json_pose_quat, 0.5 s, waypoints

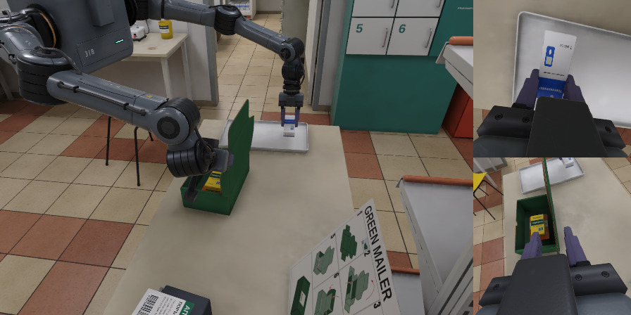R 616 -199 244, -14 81 -57, 99 16 0, 40. L 633 334 75, 8 -24 -97, -96 -29 -1, 43. Base. Camera 963 -779 722, -38 72 -58, 90 44 -3
{"right": {"position": [0.616, -0.199, 0.244], "rotation": [0.354, -0.574, -0.675, -0.299], "gripper": 0.040}, "left": {"position": [0.633, 0.334, 0.075], "rotation": [0.074, 0.797, -0.591, 0.105], "gripper": 0.043}, "base": [0.000, 0.000, 0.000]}

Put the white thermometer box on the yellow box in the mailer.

{"right": {"position": [0.615, -0.200, 0.244], "rotation": [0.354, -0.574, -0.675, -0.298]}, "left": {"position": [0.500, 0.188, 0.117], "rotation": [0.079, 0.769, -0.626, 0.104], "gripper": 0.039}}
